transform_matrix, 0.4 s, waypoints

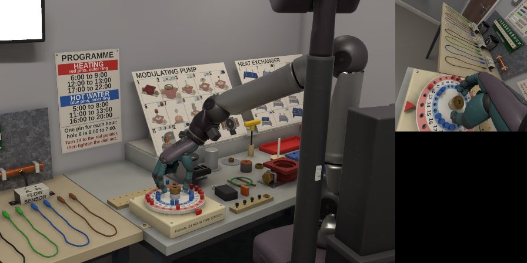R 293 332 85, 0 0 -100, 18 98 0, 43, tips 15 18 124, 24 76 125, 6 76 125, -10 40 66, -21 39 60. Base. Camera -823 703 585, 89 -35 -28, -36 -93 1
matrix: -0.983 0.183 0.004 0.293 0.183 0.983 0.000 0.332 -0.003 0.001 -1.000 0.085; gripper: 0.043; thumb: 0.015 0.018 0.124; index: 0.024 0.076 0.125; middle: 0.006 0.076 0.125; ring: -0.010 0.040 0.066; little: -0.021 0.039 0.060
base: 0.000 0.000 0.000

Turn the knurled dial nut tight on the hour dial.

matrix: -0.983 0.183 0.004 0.269 0.183 0.983 0.000 0.317 -0.004 0.001 -1.000 0.085; index: 0.024 0.075 0.125; middle: 0.006 0.075 0.125; ring: -0.010 0.041 0.066; little: -0.021 0.039 0.059
